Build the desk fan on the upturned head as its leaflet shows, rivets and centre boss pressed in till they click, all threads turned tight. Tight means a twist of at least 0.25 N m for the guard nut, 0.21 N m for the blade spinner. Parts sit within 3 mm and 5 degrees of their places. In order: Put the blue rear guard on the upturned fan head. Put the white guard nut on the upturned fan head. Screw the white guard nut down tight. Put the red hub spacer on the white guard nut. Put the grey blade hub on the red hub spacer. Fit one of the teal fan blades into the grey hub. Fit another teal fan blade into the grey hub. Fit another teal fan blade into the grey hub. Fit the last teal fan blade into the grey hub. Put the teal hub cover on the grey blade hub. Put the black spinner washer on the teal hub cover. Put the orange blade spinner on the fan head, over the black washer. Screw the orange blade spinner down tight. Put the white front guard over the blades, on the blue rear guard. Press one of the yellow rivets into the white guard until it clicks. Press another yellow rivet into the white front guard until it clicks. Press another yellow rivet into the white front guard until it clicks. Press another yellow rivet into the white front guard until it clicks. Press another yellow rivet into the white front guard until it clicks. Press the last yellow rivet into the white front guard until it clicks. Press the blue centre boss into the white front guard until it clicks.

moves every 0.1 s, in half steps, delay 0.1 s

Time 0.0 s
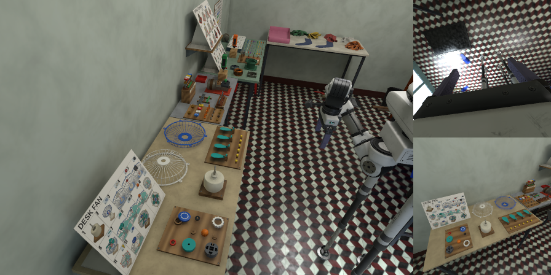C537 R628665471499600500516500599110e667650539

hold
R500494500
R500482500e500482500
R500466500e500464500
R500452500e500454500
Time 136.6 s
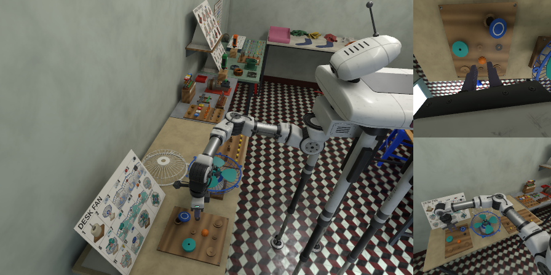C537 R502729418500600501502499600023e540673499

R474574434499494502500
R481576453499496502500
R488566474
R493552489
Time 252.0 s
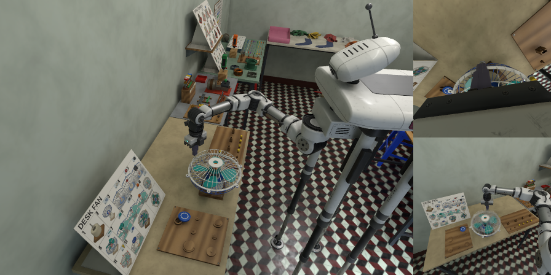C537 R498726509499600499568502573000e573674560

R500508500
R500510500
R500512500
R500516500
R500518500
R500520500
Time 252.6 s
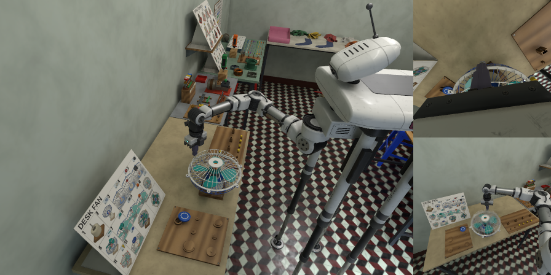C537 R498727509498600499568502573000e573674560

R500522500
hold
R502524501
hold
hold
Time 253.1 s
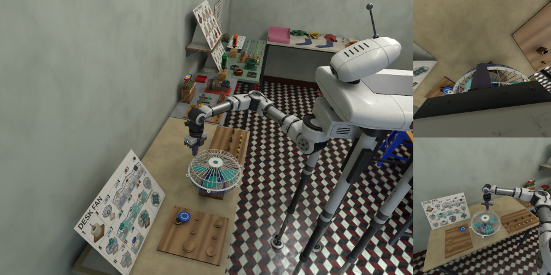C537 R498727509498600499568502573000e573674560

R497502500500500500500
hold
hold
hold
hold
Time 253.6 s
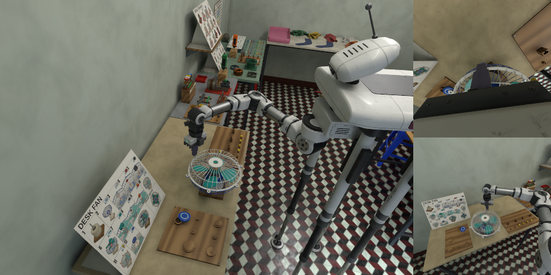C537 R497727509497600499568503573000e573674560

R500500500
hold
hold
hold
R500500500500500500523
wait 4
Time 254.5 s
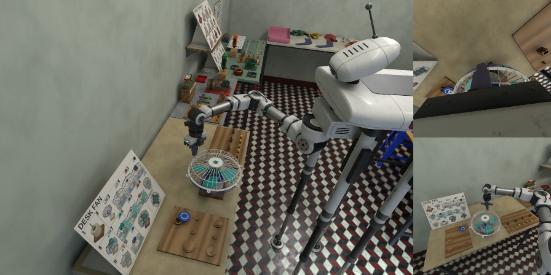C537 R497727509498600499568503573002e573674560

hold
hold
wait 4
R503494500501500498500
R506482502
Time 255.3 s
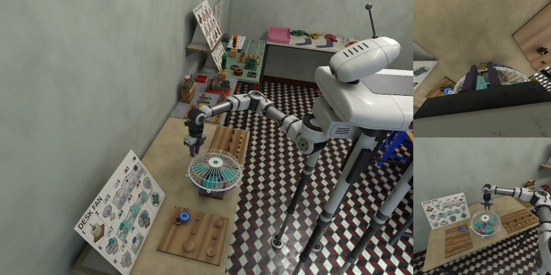C537 R497726509498600499568502573023e573674559

R512458507501498498500
R520438517500496500500
R541440532500492500500
R561460548500488500500
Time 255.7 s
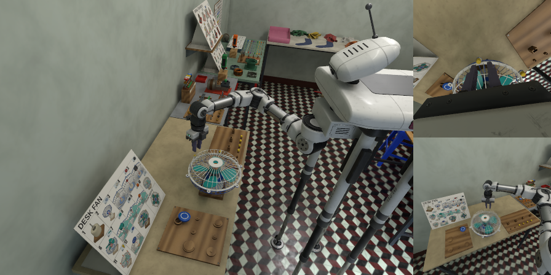C537 R502716512498600500566502575023e577668562

R577484561500484500500
R583502566500480500500
R587518567500478497500
R586526566500480497500
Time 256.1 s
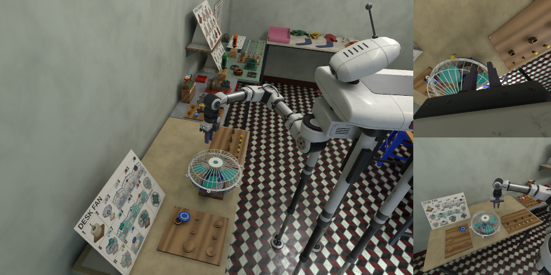C537 R519715525498600500555501583023e596669573

R584532564501480498500
R584536564501480498500
R583540563501478498500
R581544562500478500500
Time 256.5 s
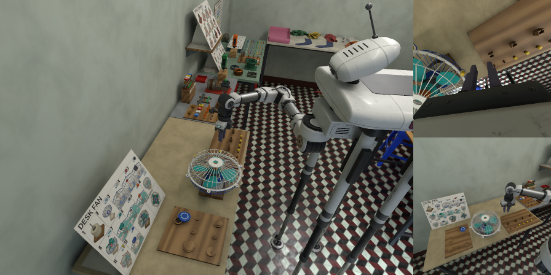C537 R537722539498600500542500591023e617675579

R580548561500480500500
R578554559501480498500
R574560555501482498500
R566566552501484498500e586546490
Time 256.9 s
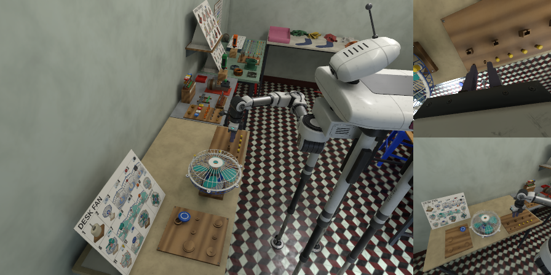C537 R551732550498600501530500595023e634681580

R551572539500488500500
R534572525500492500500
R518558512
R506542505
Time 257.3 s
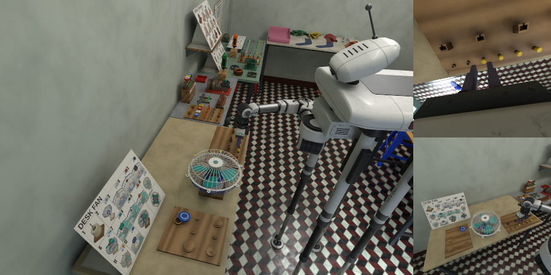C537 R561748557498600500522500597023e650692578

R502522501
hold
hold
hold
hold
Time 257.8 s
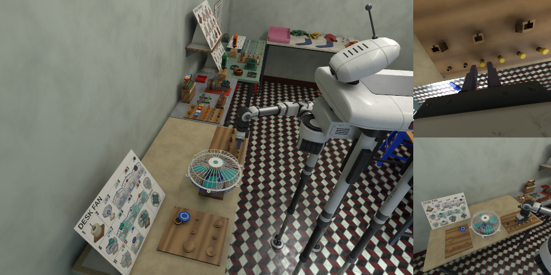C537 R562751557498600501523500597023e650693577

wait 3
R500504500
R500508500
R500510500
R500510500
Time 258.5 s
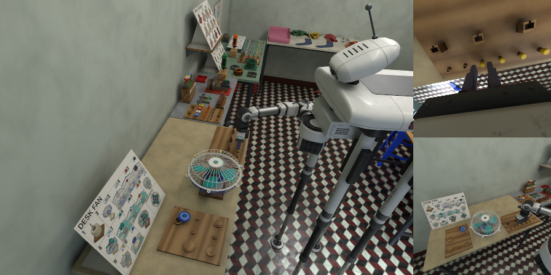C537 R561752557498600501523500597023e650693577

R500512500
R500512500
R500510500
R500508500
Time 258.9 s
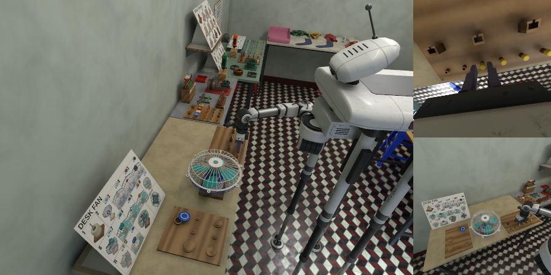C537 R561754557498600501523500597023e650694577

R500510500
R500510500
hold
hold
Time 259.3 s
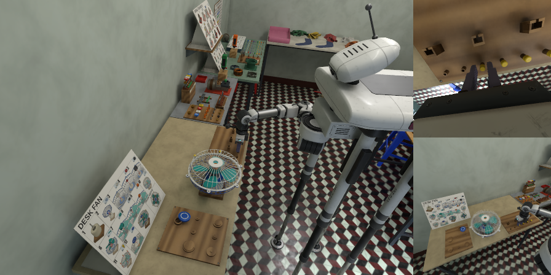C537 R562756557498600501523500597023e650695577

R500500500500500500477
hold
hold
hold
hold
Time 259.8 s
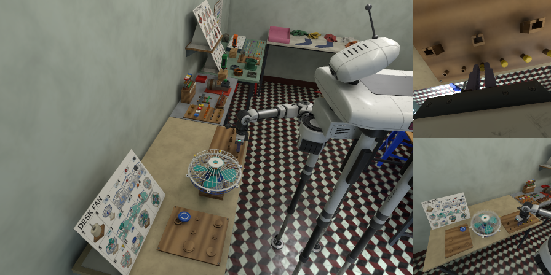C537 R562756557498600501523500597011e650695577

hold
R500482500
R500462500
R497440497
R492424491498498499500
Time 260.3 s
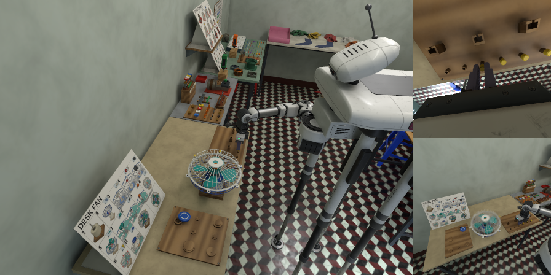C537 R562752557498600501523500597011e650693577

R481410479498496499500
R468404466500492500500
R459408453500490500500
R452414445500488500500
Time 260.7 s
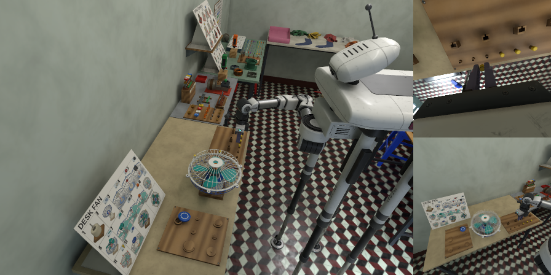C537 R557732552498600501519500598011e641681579

R446424437500486500500
R439432432500484500500
R436440427498484499500
R433446424498484499500
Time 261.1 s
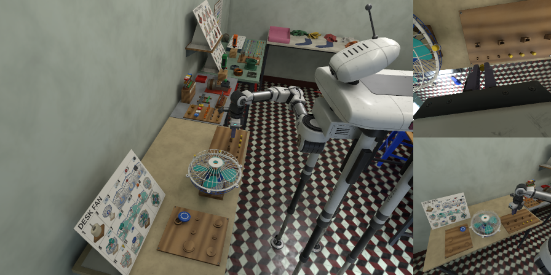C537 R545716539499600500508500600011e622671579

R431452420500484500500
R430458419500486500500
R430464419499486502500
R428470417499484502500
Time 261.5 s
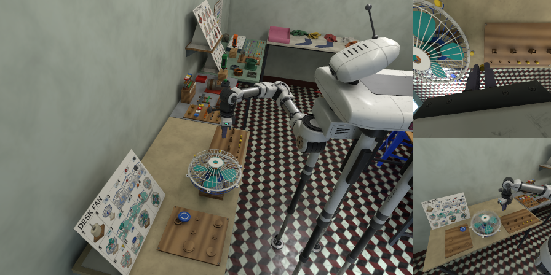C537 R532707524499600500499500600011e605666575

R427476416500484503500
R425482415502484501500
R423488414500486500500
R425496412499486502500
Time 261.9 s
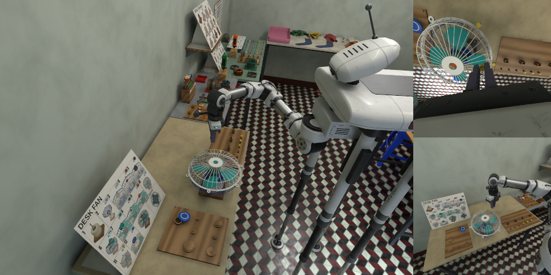C537 R517702506499600500487500599011e584661564

R426506413499486502500
R427514416499484502500
R428532420500486503500
R435548425500490503500
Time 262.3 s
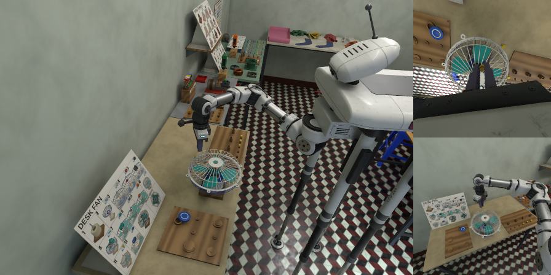C537 R501702488500600499477501597011e565661549

R451566444502494501500
R468574463500496500500
R483566483499498502500
R494548495
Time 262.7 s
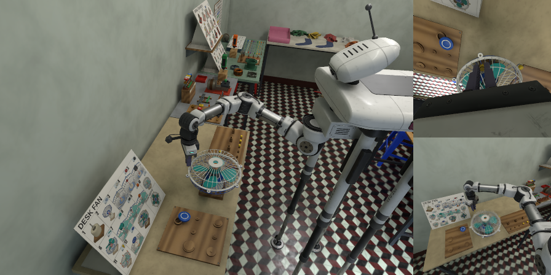C537 R490716475500600500471500596011e554668537

R500524500
hold
hold
hold
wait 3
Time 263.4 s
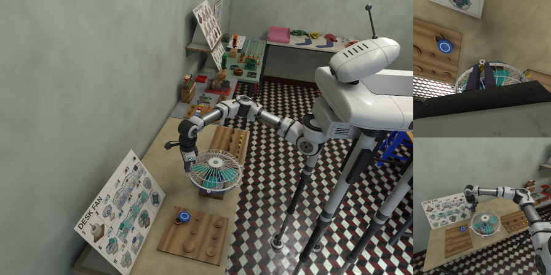C537 R489721475499600499471500596011e554670538

R500504500
R500508500
R500512500
R500512500498500499500
R500512500
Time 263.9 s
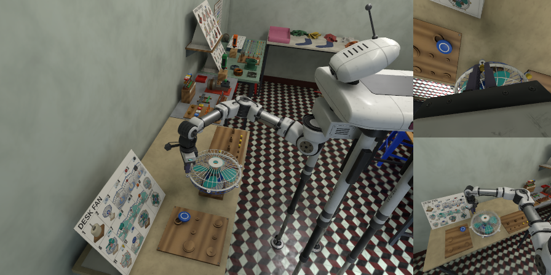C537 R489723475499600499471501596011e554671538

R500510500
R500510500
R500512500
R500512500
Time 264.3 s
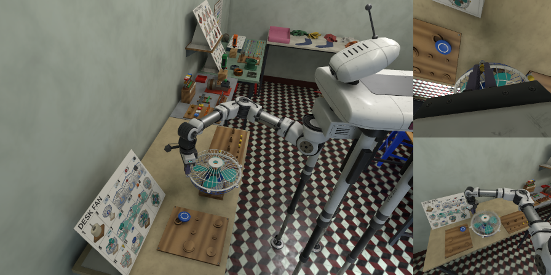C537 R489725475499600499471501596011e554672538

R500512500
R500510500
R500508500
R500506500
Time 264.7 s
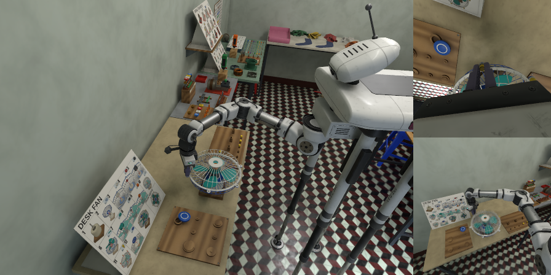C537 R489727475499600498471501596011e554673539

R500506500
R500508500
R500510500
R500512500
R500516500
R500518500
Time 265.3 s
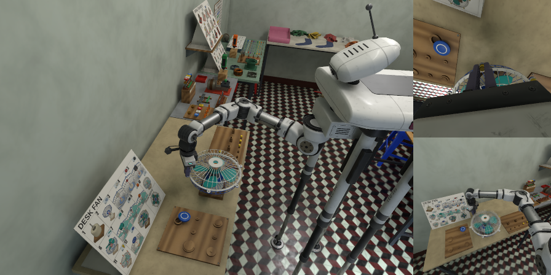C537 R489728475499600498471501596011e554674539

R500520500
R500522500
R500524500
R497502500500500500500
hold
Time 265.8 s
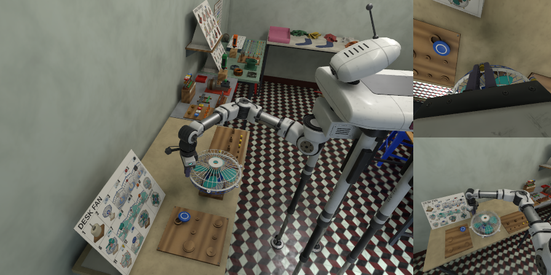C537 R489728475499600498471501596011e554674539

R500502500
R500502500500500500500
hold
hold
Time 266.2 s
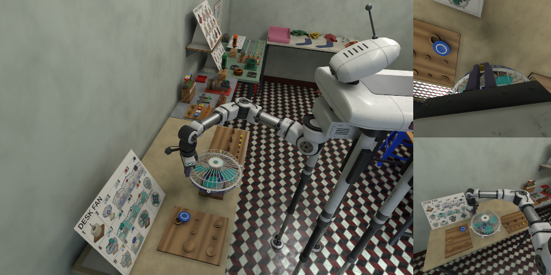C537 R489728475499600499471501596011e554674539

R500502500500500500512
hold
hold
hold
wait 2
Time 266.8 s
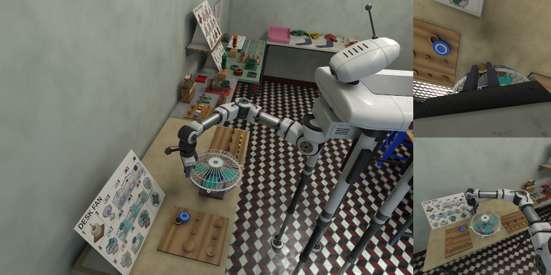C537 R489728475499600499471501596023e554674539

hold
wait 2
R500486500
R500470500
R503446505500504500500
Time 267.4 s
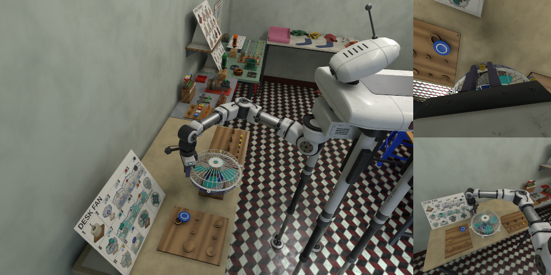C537 R489726475499600499471501596023e554673539

R508428512500508500500
R521416531500518500500
R540414549501530498500
R555426569501544498500
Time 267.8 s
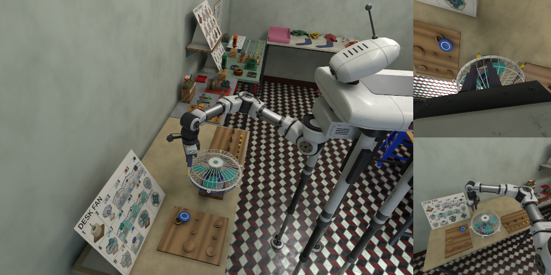C537 R494709481499600499484501599023e559664543

R562442579500556500500
R568462587498564499500
R570476588498568499500
R571488590500570497500
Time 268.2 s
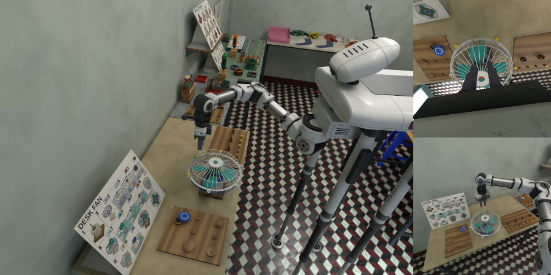C537 R506700496499600499521501598023e571658554

R573496591501570498500
R573504591501570498500
R574510589498570499500
R572516588498570499500
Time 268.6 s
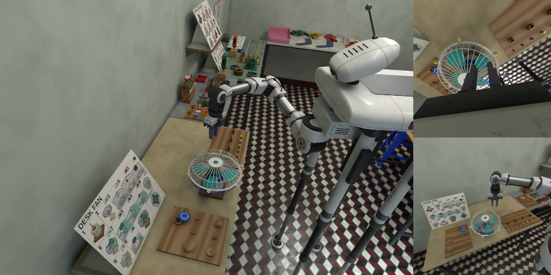C537 R523700517499600499571501571023e596655569

R571522590501570498500
R570528588501570498500
R569534586500568500500
R568540584500568500500
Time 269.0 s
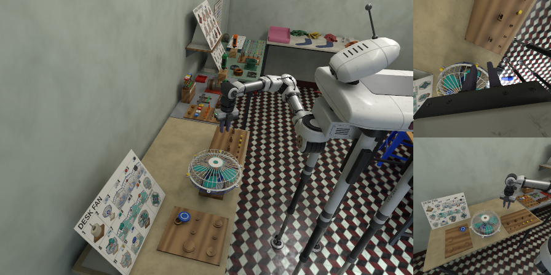C537 R538706535499600500596501527023e619656575

R566544583500568500500
R564552579498570499500e594510502
R563558578498570499500e588510497
R561564574501568498500
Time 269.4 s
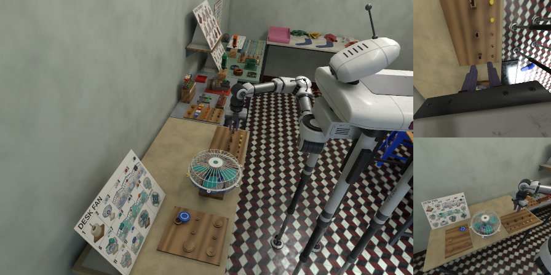C537 R552716552499600500597501477023e639659576

R556572570501566498500
R550584562500558500500
R545592555500548500500
R534594541502532501500
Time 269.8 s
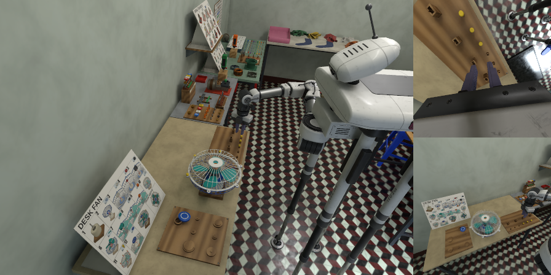C537 R563734566499600500579501439023e652665575

R522588526502520501500
R511572512
R505552504
R500530500500500500500
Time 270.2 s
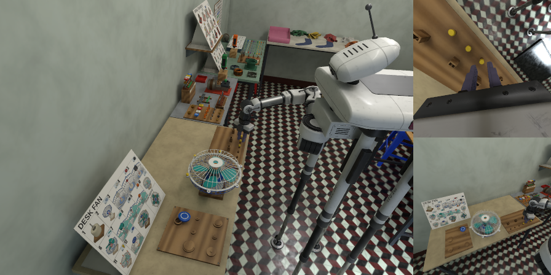C537 R566749569499600500573501432023e654672576

R500512500
hold
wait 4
R500502500
R500506500
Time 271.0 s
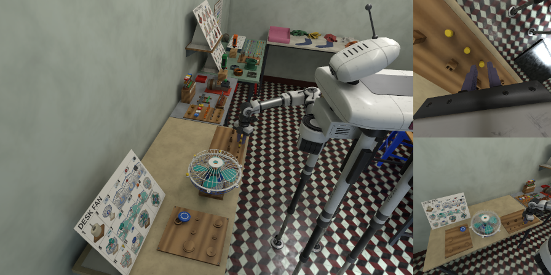C537 R566751569499600500573501432023e654673576

R499508502
R497510500
R497510500
R498510499
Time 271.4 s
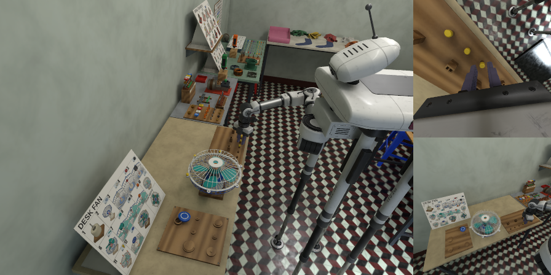C537 R566752570499600500573501432023e654673576

R498510499
R500512500
R500512500
R500510500
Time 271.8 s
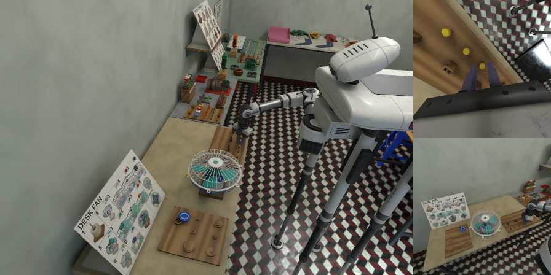C537 R565754569499600500573501432023e653675577

R500508500
hold
R500502500
hold
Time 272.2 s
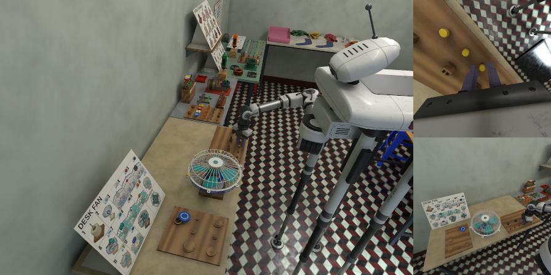C537 R565756569499600500573501432023e653675577

hold
R500500500500500500477
hold
hold
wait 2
